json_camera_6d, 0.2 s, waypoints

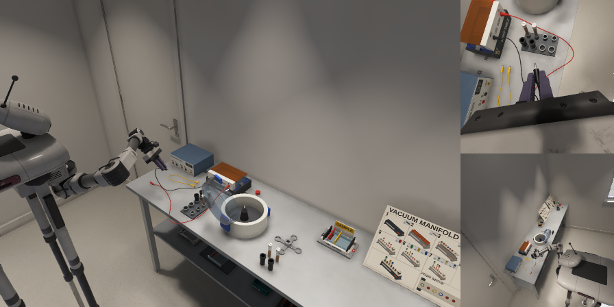R -371 77 1691, 58 77 28, -27 50 -82, 11. Base. Camera 1177, -1 -85 -52
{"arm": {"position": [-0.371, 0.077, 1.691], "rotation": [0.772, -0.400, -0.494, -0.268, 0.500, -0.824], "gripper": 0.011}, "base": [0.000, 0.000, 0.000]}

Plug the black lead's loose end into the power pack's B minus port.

{"arm": {"position": [-0.377, 0.042, 1.720], "rotation": [0.801, -0.506, -0.321, -0.015, 0.519, -0.855], "gripper": 0.000}, "base": [0.000, 0.000, 0.000]}
